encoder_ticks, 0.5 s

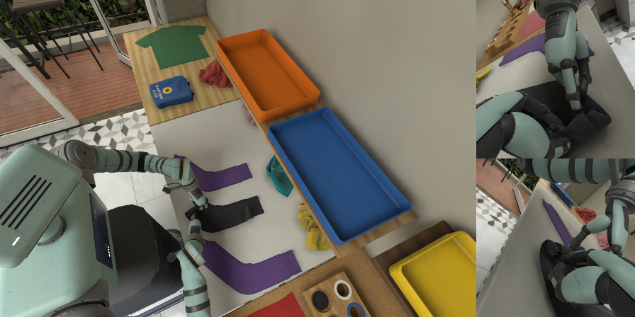R joints 39 47 -56 132 55 -62 32, 346 -24 790, 6 16 -98, 38 91 18, 0, tips 28 65 79, 24 92 102, 5 34 54. L joints 33 23 -28 124 88 -122 43, 378 57 814, -18 8 -98, -48 86 16, 4, tips 13 -33 103, 17 -49 104, 3 -50 104. Torso joints 194. Base. Camera 403 -276 1696, 21 46 -86, 91 -40 1
2497,2582,1408,3547,2678,1338,2408,0,28,65,79,24,92,102,5,34,54,2427,2309,1730,3454,3048,663,2533,4,13,-33,103,17,-49,104,3,-50,104,194,0,0,2048

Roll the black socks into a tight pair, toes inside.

2497,2582,1408,3548,2678,1337,2409,0,28,65,79,25,93,102,5,34,54,2575,2332,1637,3359,3214,552,2703,0,14,-44,99,17,-41,102,4,-47,103,194,0,0,2048
